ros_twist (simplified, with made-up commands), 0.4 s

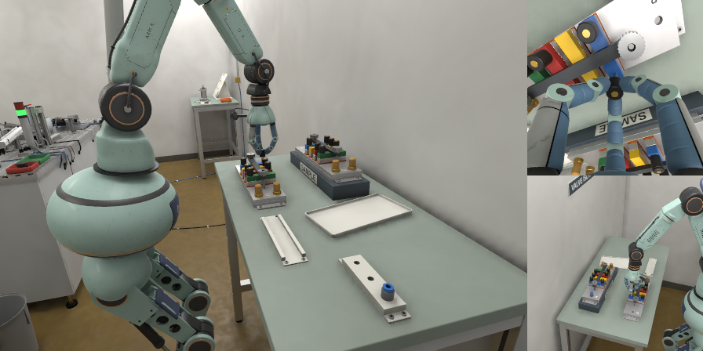R 356 95 103, -1 0 -100, 84 55 0, 14, tips 0 -15 146, 13 7 146, -14 8 146. Base. Camera 125 -886 390, 22 91 -35, 97 -25 -4

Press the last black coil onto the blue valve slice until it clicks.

twist: {linear: {x: 0.002, y: 0.003, z: -0.024}, angular: {x: 0.00, y: 0.01, z: 0.01}}
gripper: {position: 0.000}
thumb: {thumb_x: 0.000, thumb_y: 0.000, thumb_z: 0.000}
index: {index_x: 0.000, index_y: 0.000, index_z: 0.000}
middle: {middle_x: 0.000, middle_y: 0.000, middle_z: 0.000}
cmd_vel: {linear: {x: 0.000, y: 0.000}, angular: {z: 0.000}}
